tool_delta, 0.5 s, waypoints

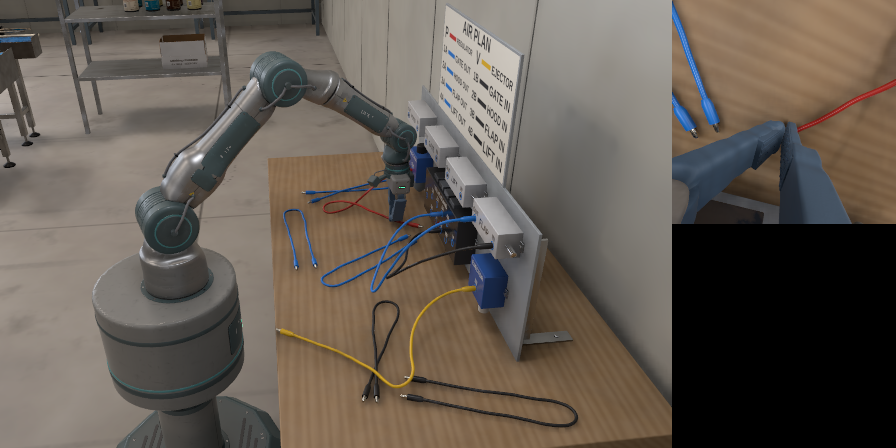R 156 845 1496, 1 100 0, -15 0 99, 2. Base. Camera 1663, -1 50 87, 100 1 0

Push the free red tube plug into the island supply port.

R525515503500500500504 B500500500
